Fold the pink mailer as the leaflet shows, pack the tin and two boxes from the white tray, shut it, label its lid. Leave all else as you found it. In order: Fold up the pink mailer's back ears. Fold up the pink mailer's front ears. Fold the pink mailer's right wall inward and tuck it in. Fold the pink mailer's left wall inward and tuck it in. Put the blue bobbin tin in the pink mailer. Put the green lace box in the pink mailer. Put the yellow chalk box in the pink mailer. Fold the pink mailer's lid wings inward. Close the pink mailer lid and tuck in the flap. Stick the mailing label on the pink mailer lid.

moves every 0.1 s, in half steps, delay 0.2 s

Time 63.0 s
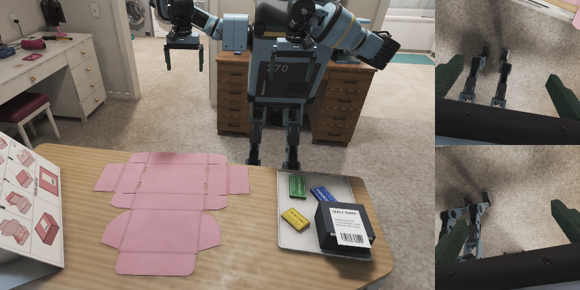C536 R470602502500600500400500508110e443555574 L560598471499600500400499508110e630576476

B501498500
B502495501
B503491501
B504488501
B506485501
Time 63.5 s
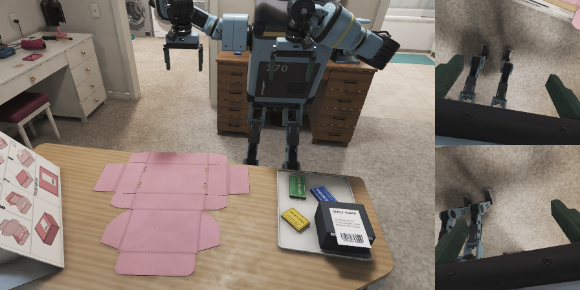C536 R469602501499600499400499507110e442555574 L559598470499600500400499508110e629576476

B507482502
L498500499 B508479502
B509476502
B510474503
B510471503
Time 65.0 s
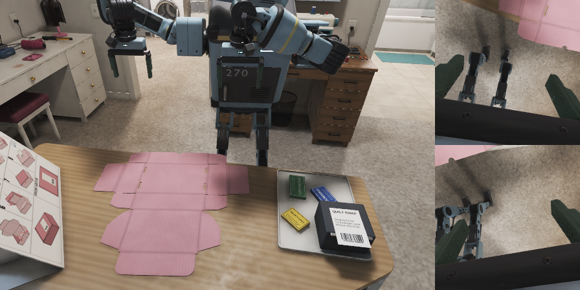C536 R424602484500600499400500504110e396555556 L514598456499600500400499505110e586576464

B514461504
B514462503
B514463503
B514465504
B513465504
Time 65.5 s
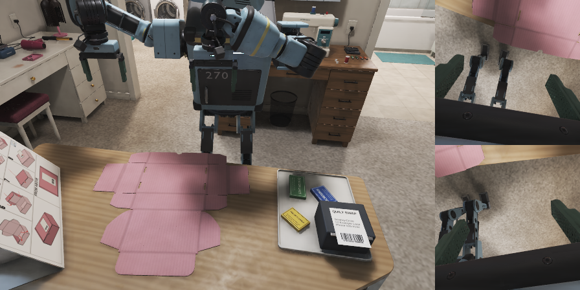C536 R403602475500600499400500503110e375555547 L494598448499600500400499503110e566576457

B512467503
B511470503
B511472503
B510474502
B509476502
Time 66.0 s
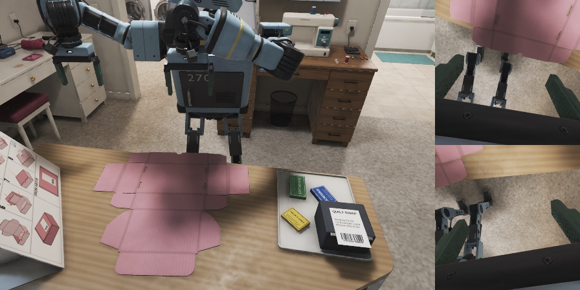C536 R386602468500600499400500502110e356555539 L477598442499600500400499502110e549576452

B508479502
B507482502
B505485502
B504489501
B503492501
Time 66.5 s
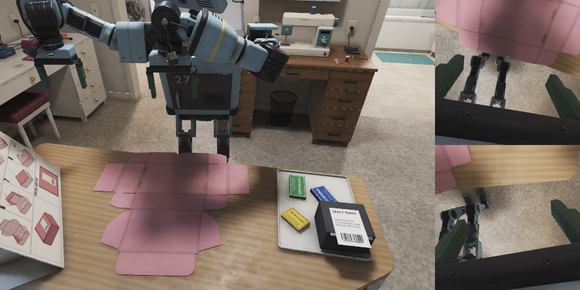C536 R375602462500600499400500501110e344555533 L466598438499600500400499501110e537576448

B502494500
hold
hold
hold
hold
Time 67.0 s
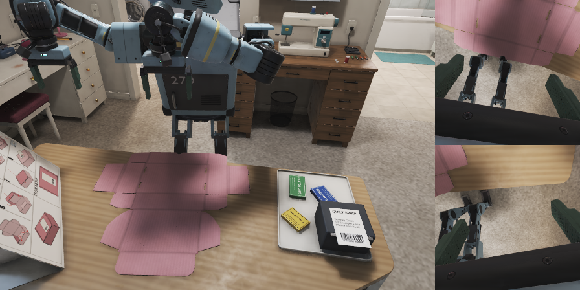C536 R372602461500600499400500501110e340555531 L463598436499600500400499501110e533576446

hold
hold
hold
R498502499
R495506497499504497500
R490510497497506494500
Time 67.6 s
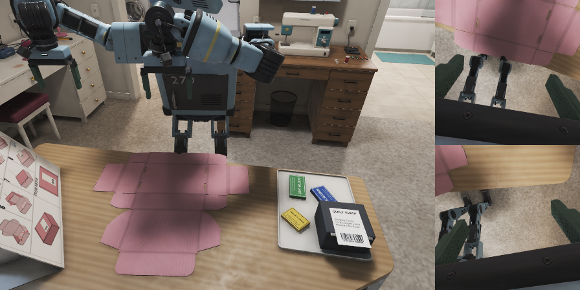C536 R372602461500600499400500501110e340555532 L463598437499600500400499501110e533576447

R487514495497508494500
R483518493495510492500
R484524488496512491500
R485530486495512488500e485544503
R486536485495512488500e482556499
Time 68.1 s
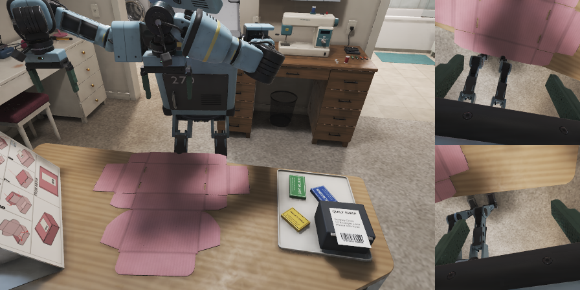C536 R369605460505600497400505507110e338561533 L463598437499600500400499501110e533576447

R489540480496514486500e482562494
R495544474497512485500e485562486
R502550469497512485500e487566479
R510552464496510486500e490566473
R517554459498508487500e494564464
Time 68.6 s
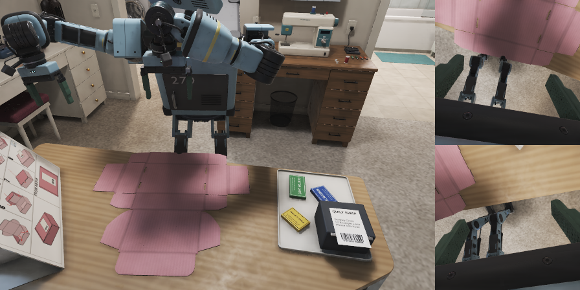C536 R366615455517598492403518518110e333575532 L463598437499600500400499501110e533576446

R529554454500504488500
R538554451499502490500e502560445
R548552447500500493500e508550440
R554544444500498496500e512542435
R561540443499496497500e519532425
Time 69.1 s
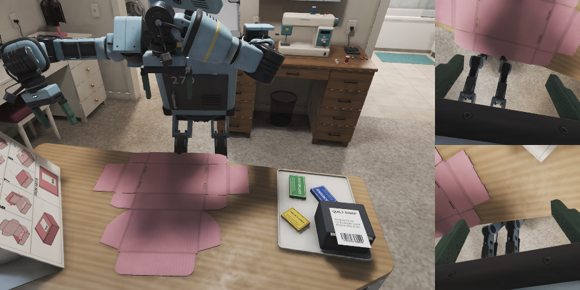C536 R371630444528595489408530524110e332593521 L463598437499600500400499501110e533576447

R567536445499494502500e522522423
R570530444497492505500e527518423
R568520447495490509500e530506425
R566518451496490511500e532492426
R562514453496492514500e535486428
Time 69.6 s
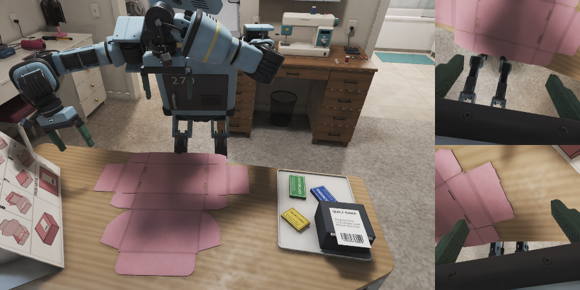C536 R388640428530595490407531520110e337601501 L464598436499600500400499501110e533576446

R556506456494492515500e537482433
R549504459493490517500e538478439
R543502463492492518500e536472447
R536496466492492518500e535468453
R529494471493494517500e528470463
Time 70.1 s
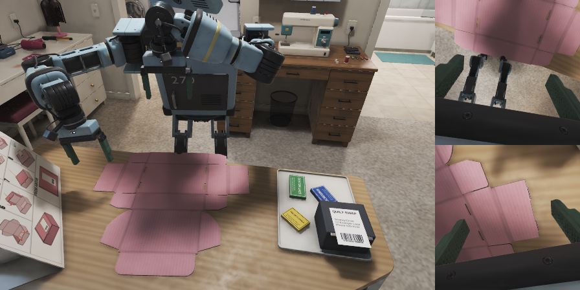C536 R404644416518598489403520511110e347598482 L464598437499600500400499501110e533576447

R522494474491496516500e528472468
R518492478492496514500e524472475
R514492480493496512500e522476478
R511494485495496509500e516482484
R506496490496498507500e510486492
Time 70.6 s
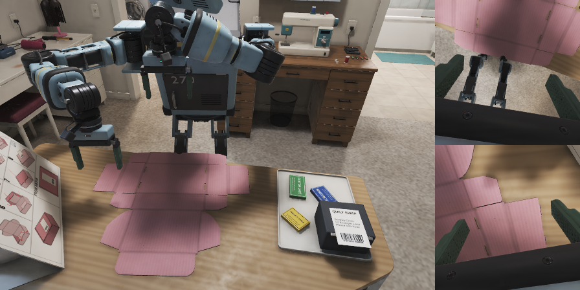C536 R412643408504598482400505505110e355590471 L464598437499600500400499501110e533576447

hold
R501498498
hold
hold
L528532480497500498484e540498498
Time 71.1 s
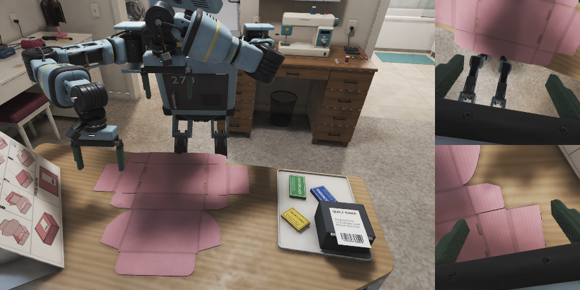C536 R413642405499598479400500503110e358587469 L463598437499600500400499501110e533576447

L557564459494500499469e577490499
L570576448494500499500e589488503
R501502498500500500478 L569572450494502499474e577484508
R497512498499500502500 L569574450492502498500e570506507
R493520496501500503460 L566574451492500498482e562528504
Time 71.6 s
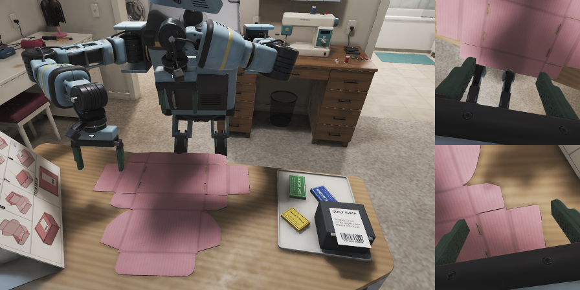C536 R414642405500598479400500503110e358587469 L473609429500600496400500501079e546575447

R495524492501500503472 L566576451492500498500e560540505
R496526491501500503464 L566576451492500498483e556540507
R495524492 L567574453492502498500e550538509
R496526495499498502470 L568576452492502498483e545536510
R494524494498498503500 L566574451492500498500
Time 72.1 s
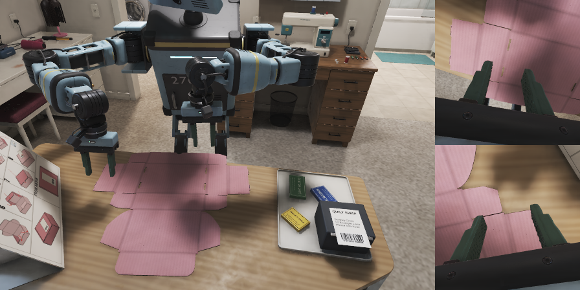C536 R412647404498598480400498503052e359589468 L491629416502599489400502502033e562581448

R495524492500500504470 L565574452492500498482
R495526492 L567578453492502498500
R495522492501500503500 L561568455491502499500
R495514497499500502500 L541542470494500499500
hold
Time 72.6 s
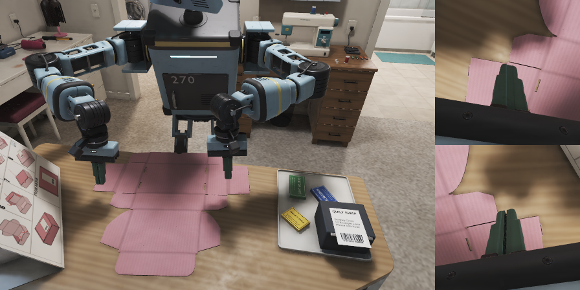C536 R411654402495598480400496502000e360591467 L509650403504598482400505503000e573592451

hold
R500500500 L497500501
R503504499 L498504499
R503522499 L496522500
R502542501 L490542501
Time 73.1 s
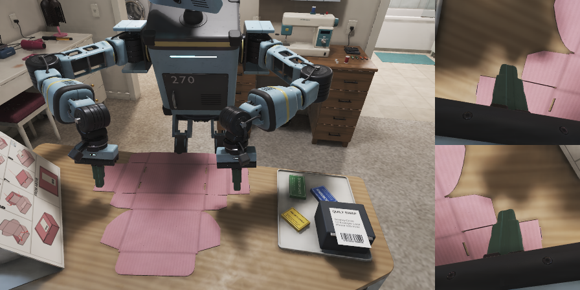C536 R410655402494598479400495503000e360592467 L514655399505598479400505503000e576594452

R502550501500498500500 L487552502e487520495
R502548501 L488550500
R502542501 L493540500
R500534500e504508498 L499532502
R500520500 L500520500
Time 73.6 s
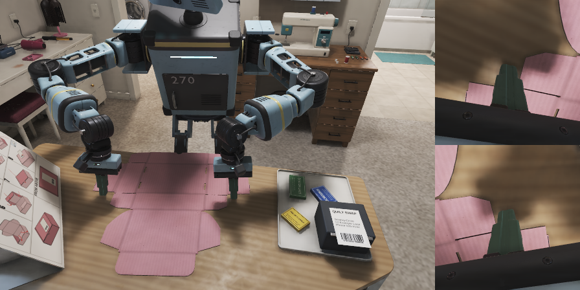C536 R411666402495598479400495502000e361597466 L511666399505598479400506503000e573599451

L500506500
hold
hold
R513502498 L486504501
R525500496 L474502501
R524498495500500493500 L472498500500500507500
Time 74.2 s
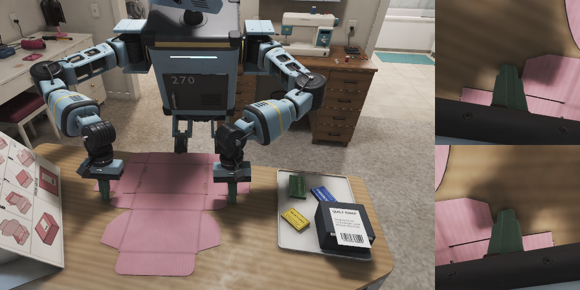C536 R411670402495598479400495502000e362598466 L511669399505598479400505503000e572601451

R511492497501500487500 L485492498501500514500
R512484500500500477500 L488484500500500523500
R515478502499500469500 L486478504500500532500
R520474502500498465500 L482474503501502538500
R524472503500498461500 L476470502502502540500e539506521
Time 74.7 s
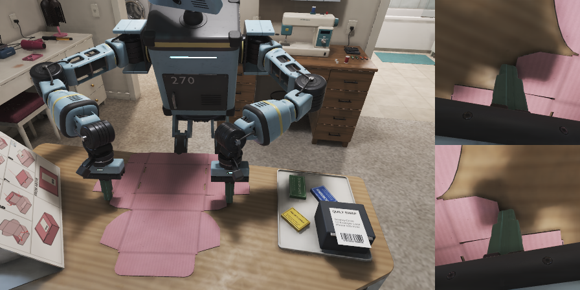C536 R414668401502598479400503503000e361599466 L508668399497598479400498502000e574602452

R532472500500498461500 L467470501500500539500
R539474500499498462500 L460472502500500535500
R551482500500498468500 L450480503502502532500
R554492499501500475500e505508496 L446490501501502526500
R555494497500500488500 L444494500499500513500
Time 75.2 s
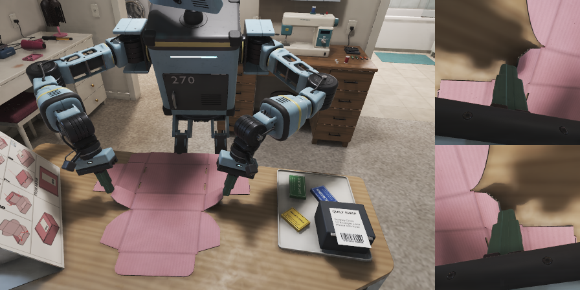C536 R419660401533592478406534502000e354600473 L503660399466592480406466502000e583604457

R558498499499500502500 L443500502499500497500
R558508499500500516500 L442508501498500483500
R554518499499500525500 L444518500499500474500e424482464
R550526497500500532500 L449526500499500469500e413482467
R545532499500500532500 L456532500498500468500e411488473
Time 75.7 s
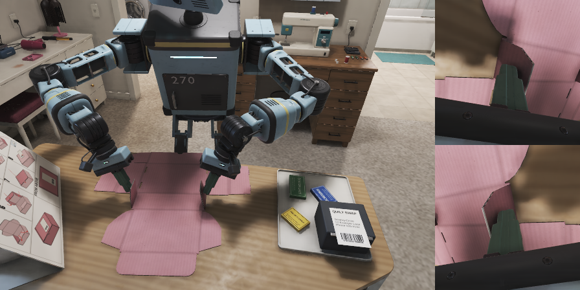C536 R434660401538590479408539502000e360601467 L488659399461590480408461502000e574606453

R531536499499500521500 L469536501499500478500
R514536499 L486536501
R503522499 L497522501
R504512498 L500514496
R513512478500502500500 L510514476502502501500
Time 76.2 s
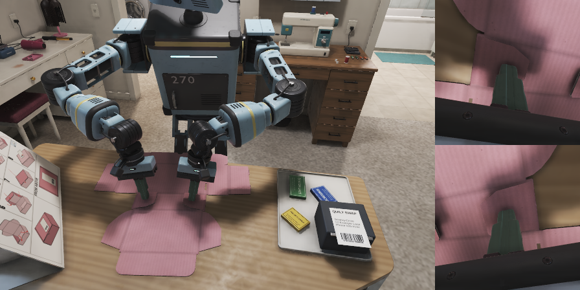C536 R444668401518596479402519502000e374601458 L478667400481596480402481502000e556604447

R524512456500506500500 L521514448500506500500
R532512442501508498500 L530514434500508500500
R531512444501506498500e554504476 L529514436500506500500
R520512466 L517514459
R510504487500502500500 L507506483
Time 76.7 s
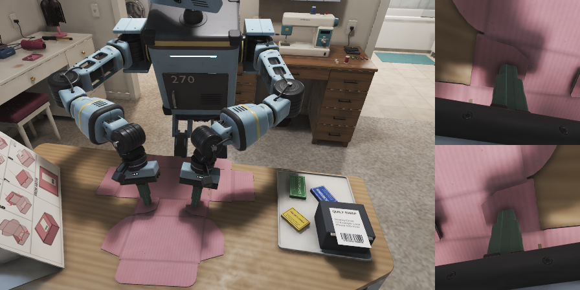C536 R447668394517596478402519506000e381602454 L482667391480596480402481506000e555605447

R509464505500500504500 L500466504499500495500
R509422519500500512500 L499424518498500487500e504446493
R498404536501500514500 L508404535499500486500e514432496
R479424555505500515500 L527422553504500486500
R455456576508500514500 L552456570506500485500
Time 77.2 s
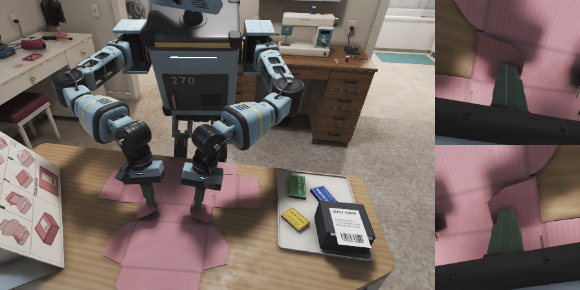C536 R451660391513597478401515507000e385597452 L484660388484597480401485507000e554600446

R438486593511500513500e435476531 L573486585509500484500
R430504603512500512500e428484539 L584504594511500485500
R430512607513500510500e428494544 L585510596512500488500
R433522607512500507500e430504547 L580520596510500492500
R434528605510502506500 L579528595509500493500
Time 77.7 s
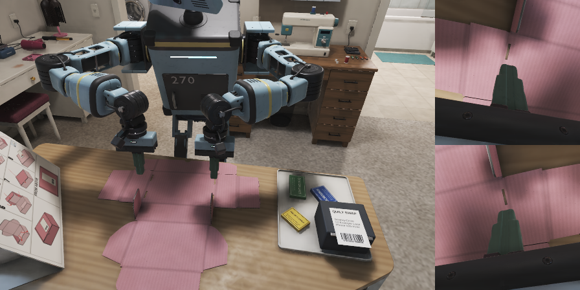C536 R439649413500599484400502507000e372588458 L498649408498599485400499507000e570591450

R436528601509502505500 L577528594509500493500e576504545
R440528597509500505500 L573528589510500494500e570504546
R463518562 L545516557
R486508524504500500500 L517508522
hold
